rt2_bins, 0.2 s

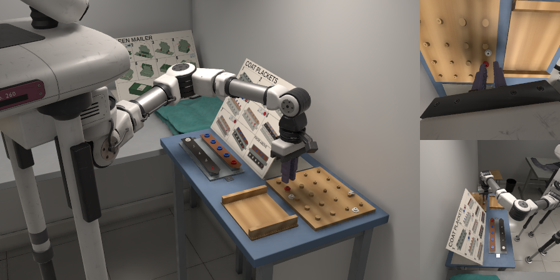R 655 -304 73, -1 -1 -100, -99 11 1, 16. Camera -254 -898 741, 63 63 -46, 70 -71 -1

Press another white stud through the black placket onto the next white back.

0 128 123 112 128 128 128 218
